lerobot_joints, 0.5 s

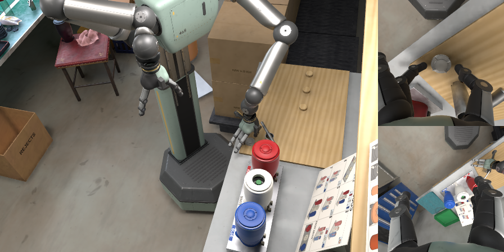R joints -2 135 23 124 -74 46 51, 383 -352 1367, -1 0 -100, 0 100 0, 126, tips 0 -75 145, 23 74 147, 0 74 147, -23 74 147. L joints 69 10 -121 83 -53 -17 70, 413 43 820, -1 0 -100, 6 100 0, 57, tips 0 38 145, 23 -102 129, 0 -37 146, -23 -102 129. Torso joints 924. Base. Camera 1227 -748 2300, -56 33 -76, 62 77 -12
{"right_j1.pos": -2.2, "right_j2.pos": 134.6, "right_j3.pos": 22.6, "right_j4.pos": 124.3, "right_j5.pos": -74.1, "right_j6.pos": 45.7, "right_j7.pos": 51.0, "right_grip.pos": 100, "right_thumb_x.pos": 0.0, "right_thumb_y.pos": -75.3, "right_thumb_z.pos": 145.1, "right_index_x.pos": 23.0, "right_index_y.pos": 73.7, "right_index_z.pos": 146.7, "right_middle_x.pos": 0.0, "right_middle_y.pos": 73.7, "right_middle_z.pos": 146.7, "right_ring_x.pos": -23.0, "right_ring_y.pos": 73.7, "right_ring_z.pos": 146.7, "left_j1.pos": 68.9, "left_j2.pos": 10.3, "left_j3.pos": -121.0, "left_j4.pos": 83.5, "left_j5.pos": -53.3, "left_j6.pos": -16.7, "left_j7.pos": 69.7, "left_grip.pos": 45, "left_thumb_x.pos": 0.0, "left_thumb_y.pos": 38.1, "left_thumb_z.pos": 145.1, "left_index_x.pos": 23.0, "left_index_y.pos": -102.3, "left_index_z.pos": 129.3, "left_middle_x.pos": 0.0, "left_middle_y.pos": -36.6, "left_middle_z.pos": 146.2, "left_ring_x.pos": -23.0, "left_ring_y.pos": -102.1, "left_ring_z.pos": 129.3, "t1.pos": 923.9, "forward.pos": 0.0, "left.pos": 0.0, "turn_left.pos": 0.0}

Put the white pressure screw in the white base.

{"right_j1.pos": -2.3, "right_j2.pos": 134.6, "right_j3.pos": 22.6, "right_j4.pos": 124.2, "right_j5.pos": -74.1, "right_j6.pos": 45.7, "right_j7.pos": 51.0, "right_grip.pos": 100, "right_thumb_x.pos": 0.0, "right_thumb_y.pos": -75.3, "right_thumb_z.pos": 145.1, "right_index_x.pos": 23.0, "right_index_y.pos": 73.6, "right_index_z.pos": 146.8, "right_middle_x.pos": 0.0, "right_middle_y.pos": 73.6, "right_middle_z.pos": 146.8, "right_ring_x.pos": -23.0, "right_ring_y.pos": 73.6, "right_ring_z.pos": 146.8, "left_j1.pos": 67.5, "left_j2.pos": 9.7, "left_j3.pos": -121.5, "left_j4.pos": 81.3, "left_j5.pos": -52.0, "left_j6.pos": -16.7, "left_j7.pos": 68.4, "left_grip.pos": 46, "left_thumb_x.pos": 0.0, "left_thumb_y.pos": 38.4, "left_thumb_z.pos": 145.1, "left_index_x.pos": 23.0, "left_index_y.pos": -102.6, "left_index_z.pos": 129.4, "left_middle_x.pos": 0.0, "left_middle_y.pos": -36.8, "left_middle_z.pos": 146.2, "left_ring_x.pos": -23.0, "left_ring_y.pos": -101.8, "left_ring_z.pos": 129.7, "t1.pos": 923.9, "forward.pos": -0.1, "left.pos": 0.1, "turn_left.pos": 0.0}
